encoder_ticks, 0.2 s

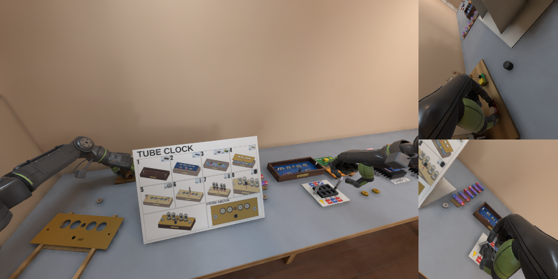R joints 84 64 -68 91 92 -70 -7, 536 -322 975, -1 0 -100, 84 55 -1, 4, tips 17 33 106, 18 61 108, 7 44 74, -10 40 66, -22 39 59. L joints 69 68 -71 59 119 -65 -89, 532 496 833, 23 12 -97, -42 91 1, 13, tips 15 -27 125, 15 -67 126, 6 -43 74, -10 -40 66, -21 -39 59. Torso joints 344. Base. Camera 110 20 1336, 84 18 -52, 21 -98 0
2999,2779,1272,3086,3094,1255,1965,4,17,33,106,18,61,108,7,44,74,-10,40,66,-22,39,59,2828,2817,1235,2720,3399,1313,1030,13,15,-27,125,15,-67,126,6,-43,74,-10,-40,66,-21,-39,59,344,0,0,2048

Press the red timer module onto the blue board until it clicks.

2999,2779,1272,3085,3094,1255,1965,4,17,33,106,18,61,108,7,44,74,-10,40,65,-21,40,59,2827,2817,1235,2720,3399,1313,1030,0,16,-34,123,16,-61,124,6,-44,74,-10,-40,66,-21,-40,59,344,0,0,2048
